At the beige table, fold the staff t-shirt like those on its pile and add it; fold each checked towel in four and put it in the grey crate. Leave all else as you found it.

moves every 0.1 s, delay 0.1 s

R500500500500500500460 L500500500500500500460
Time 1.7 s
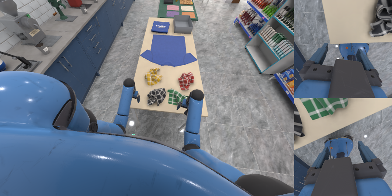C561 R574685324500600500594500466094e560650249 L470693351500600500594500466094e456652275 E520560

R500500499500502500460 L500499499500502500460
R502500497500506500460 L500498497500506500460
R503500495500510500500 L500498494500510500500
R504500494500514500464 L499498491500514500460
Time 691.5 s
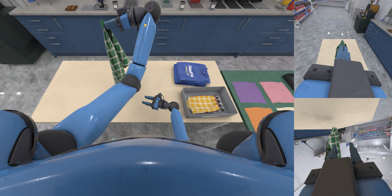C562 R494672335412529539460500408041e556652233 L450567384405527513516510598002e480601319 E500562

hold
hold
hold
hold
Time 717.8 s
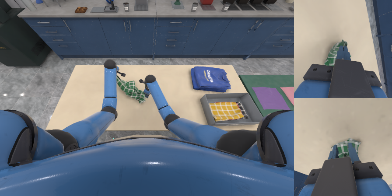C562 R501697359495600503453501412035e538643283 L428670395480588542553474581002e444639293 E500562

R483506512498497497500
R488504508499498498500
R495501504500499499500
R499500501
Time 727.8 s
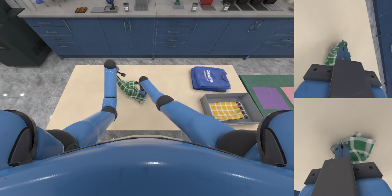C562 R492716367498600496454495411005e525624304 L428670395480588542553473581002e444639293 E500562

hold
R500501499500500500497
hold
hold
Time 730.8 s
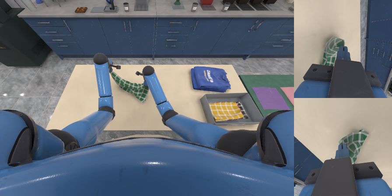C562 R503675372500597524473524407003e535639288 L425652393489586549532456584002e440638294 E500562

R513467509507495498500 L496481498503495495500
R512467510508495498500 L497482498503496495500
R513467511508496498500 L497482497503496495500
R513467512507496498500 L498482497502496495500
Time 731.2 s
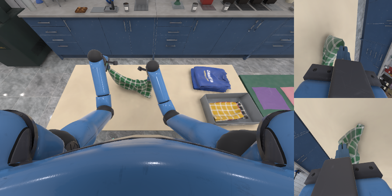C562 R509660376500593536482535408003e536639288 L424643392492585552522450584002e439637295 E500562

R512466512507495498500 L498482497502496495500
R512466512507495497500 L498482497502496495500
R512467511507496497500 L499483498502496494500
R511467512508496498500 L498483498503496494500
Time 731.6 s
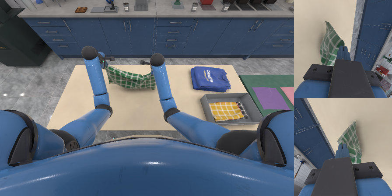C562 R515645382501589546490546412003e537637292 L423636391495584555513446583002e437636297 E500562

R512467512508496498500 L498483497503496495500
R512467511507496497500 L498483497502496495500
R509473509506497498500 L499486498501497495500
R506481506504498499500 L499490499501498497500
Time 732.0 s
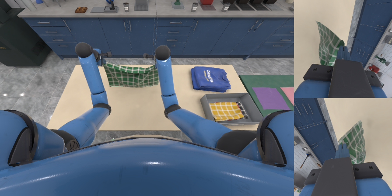C562 R520630387501583556497556417003e538634297 L422628390499582558503442582002e435634298 E500562

R504491503502499499500 L499495499
hold
R500500500
hold
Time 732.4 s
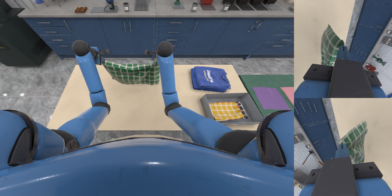C562 R522625389500581559499559419003e538633299 L422625389500581558500442581002e434633299 E500562

hold
hold
hold
hold
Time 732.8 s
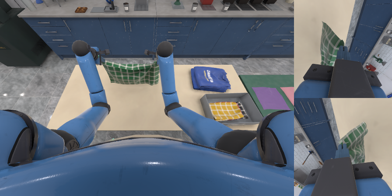C562 R522625389501581559499559419003e538633299 L422625389500581558500442581002e434633299 E500562

hold
hold
hold
hold
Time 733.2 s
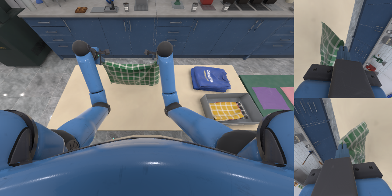C562 R522625389501581559499559419003e538633299 L422626389500581558500442581002e434633299 E500562

hold
hold
hold
hold
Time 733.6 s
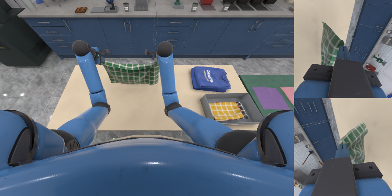C562 R522625389501581559499559419003e538633299 L422626389500581558500442581002e434633299 E500562

hold
hold
hold
hold
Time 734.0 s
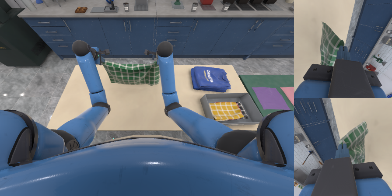C562 R522625389501581559499559419003e538633299 L422626389500581558500442581002e434633299 E500562

hold
hold
hold
hold
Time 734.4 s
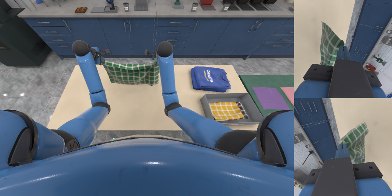C562 R522625389501581559499559419003e538633299 L422626389500581558500442581002e434633299 E500562

hold
B499497500
B496489500
B492478500
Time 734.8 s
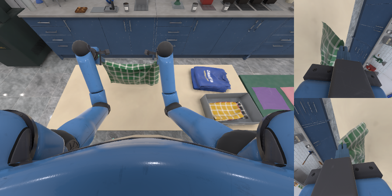C562 R522625389501581559499559419003e539633298 L422626389500581558500442581002e435633299 E500562

L505497498501500500500 B489468501
B486461501
B484456500
B483454500
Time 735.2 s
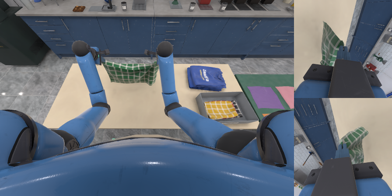C563 R522626389501581559500559419003e539633298 L422626389500581559500441581002e435634298 E500562

B483453501
B483455501
B485459501
B488465500
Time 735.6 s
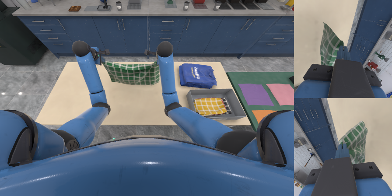C562 R522625389500581559499559419003e538633299 L422625389500581559500441581002e434634299 E500562

B490473500
R498500501 B493483500
B497493500
hold
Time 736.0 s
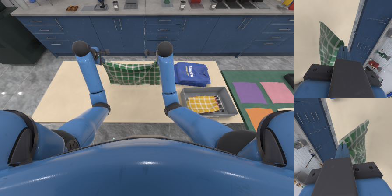C562 R521625389500581559499559419003e536633299 L421625389500581559500441581002e432634299 E500562

hold
hold
hold
hold
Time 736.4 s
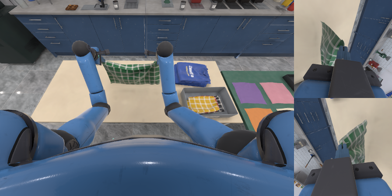C563 R522625389501581559500559419003e539633298 L422626389500581559500441581002e435634298 E500562

hold
hold
hold
hold
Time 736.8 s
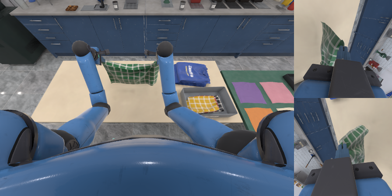C562 R521625389500581559499559419003e537633299 L422625389500581559500441581002e434634299 E500562

hold
hold
hold
hold
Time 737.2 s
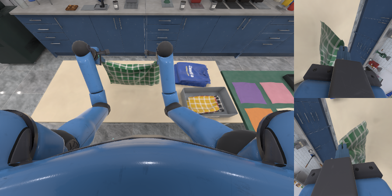C562 R522625389501581559499559419003e538633299 L422626389500581559500441581002e434634299 E500562

hold
hold
hold
hold
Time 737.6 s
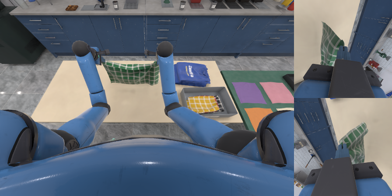C562 R522625389501581559499559419003e538633299 L422625389500581559500441581002e434634299 E500562

hold
hold
hold
hold
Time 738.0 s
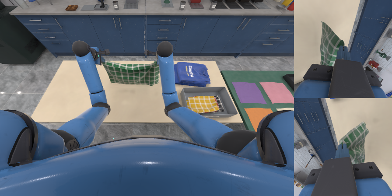C562 R522625389501581559499559419003e538633299 L422625389500581559500441581002e434634299 E500562

hold
hold
hold
hold
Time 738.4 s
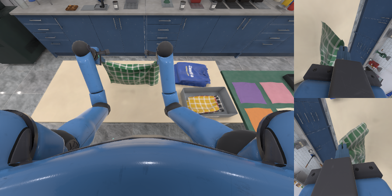C562 R522625389501581559499559419003e538633299 L422625389500581559500441581002e434634299 E500562

R501499501 L499499501
R502500503 L497499503
R504500506 L495500505
R505499507 L494500506
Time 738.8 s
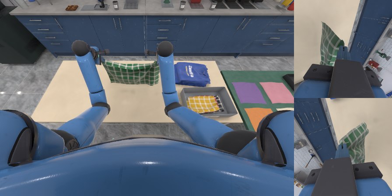C562 R522625390501581559499559419003e538633299 L421625390500581559500441581002e434633299 E500562

R504499507 L493500507
R504500507 L493500507
R504500506500499500500 L495499505
R503499504 L496499503
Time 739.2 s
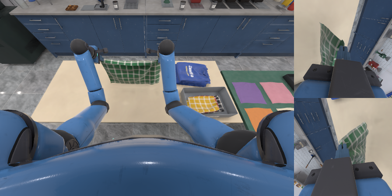C562 R524626393501581559499559419003e539632301 L418626393500581559500441581002e432632301 E500562

hold
hold
hold
hold
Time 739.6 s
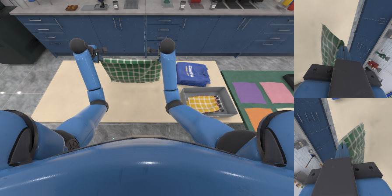C562 R525625394500581559500559419003e540631302 L417626394500581559500441581002e432631301 E500562

hold
R501500500 L501500500
hold
hold
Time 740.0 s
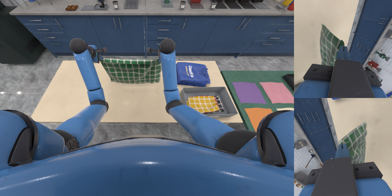C562 R525625394500581559500559419003e540631301 L417626394500581559500441581002e432631301 E500562

hold
R500499499
hold
hold
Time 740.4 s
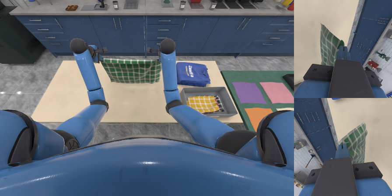C562 R525625394500581559500559419003e540631301 L418626394500581559500441581002e432631301 E500562

hold
hold
hold
hold
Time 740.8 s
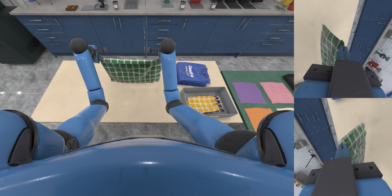C562 R525625394500581559500559419003e540631301 L418626394500581559500441581002e432631301 E500562

hold
hold
hold
hold
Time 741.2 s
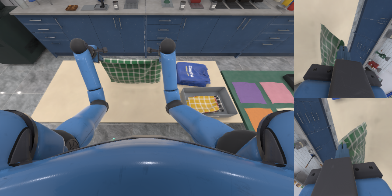C562 R525625394500581559500559419003e540631301 L418626394500581559500441581002e432631301 E500562

R500508517499500500500 L500507516499500500500
R500516533498500500500 L500515533498500500500
R501516540498500500500 L500516541498500500500
R501514536498500500500 L501515536498500500500
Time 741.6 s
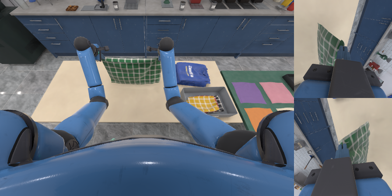C562 R525630404500582557500557418003e540628305 L417630404500582557500443582002e432628306 E500562

R501516506 L501516506
R500518473 L500517473
R500517453502500500500 L500517453502500500500
R500515447 L500516446502500500500
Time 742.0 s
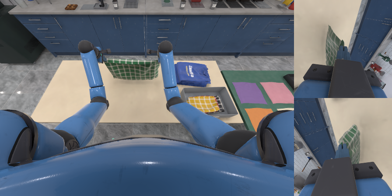C563 R525638401500583556500556417003e540629303 L417638401500583556500444583002e433629303 E500562

R500517447502500500500 L500517447502500500500
R500518451502500500500 L500518451502500500500
R500518453 L500518453
R500517453 L500517453
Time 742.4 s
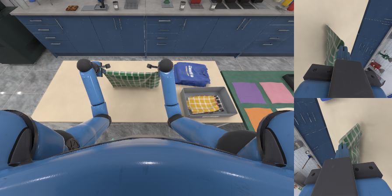C562 R525645379500581559500559419003e543643285 L418646379500581559500441581002e435643285 E500562

R500518452 L500518452498500500500
R500519451498500500500 L500519451
R500522452496500500500 L500522451497500500500
R500525454495500500500 L500525453495499500500
